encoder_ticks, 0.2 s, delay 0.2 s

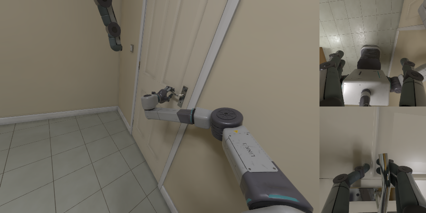R joints 123 45 -124 76 15 -99 105, 805 -572 1000, 29 -96 6, 10 9 99, 14, tips 0 -15 144, 12 16 146, -12 15 145. L joints 168 5 -108 53 -36 115 -38, 489 -32 1250, 0 0 -100, 0 -100 0, 126, tips 0 75 145, 12 -74 147, -12 -74 147. Torso joints 90. Camera 281 -56 1253, 68 -57 -46, -54 -82 21
3449,2562,637,2918,2222,916,3242,14,0,-15,144,12,16,146,-12,15,145,3965,2100,820,2654,1639,3356,1613,126,0,75,145,12,-74,147,-12,-74,147,90

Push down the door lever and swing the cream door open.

3443,2595,650,2974,2253,913,3086,0,0,-1,138,12,5,142,-12,4,142,3966,2098,821,2651,1640,3358,1613,126,0,75,145,12,-74,147,-12,-74,147,89
